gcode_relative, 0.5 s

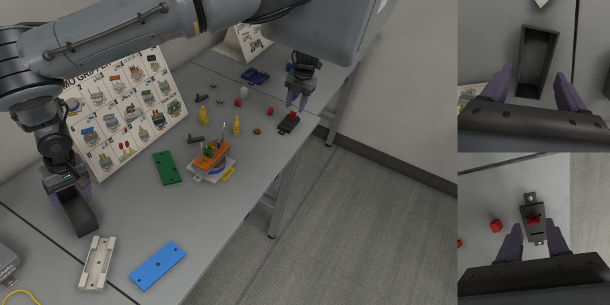R 134 -363 76, -1 0 -100, -100 0 1, 39. L 421 373 77, 1 1 -100, 33 95 1, 70. Base. Camera -190 706 858, 34 -64 -69, -84 -54 8

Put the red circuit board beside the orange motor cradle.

T1 G91 G1 X-0.2 Y-0.4 Z-2.7 A-0.2 B-0.4 C0.0 S38.8
